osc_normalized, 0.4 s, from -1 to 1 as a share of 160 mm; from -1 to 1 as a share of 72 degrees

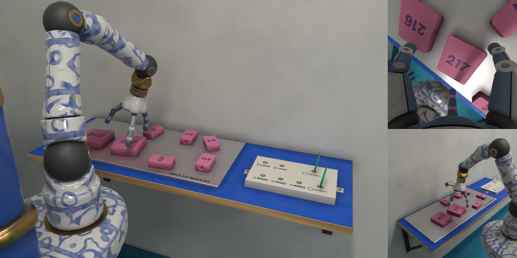R 451 84 77, -4 34 -94, 7 -94 -34, 142, tips 0 -80 147, 69 40 147, -70 40 147. Base. Camera -530 -577 584, 85 35 -40, 38 -92 0

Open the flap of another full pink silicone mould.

[-0.058, -0.187, 0.118, -0.051, 0.058, -0.175, -0.80, 0.000, 0.064, 0.000, -0.058, -0.037, 0.002, 0.052, -0.030, 0.000, 0.000, 0.000, 0.000]
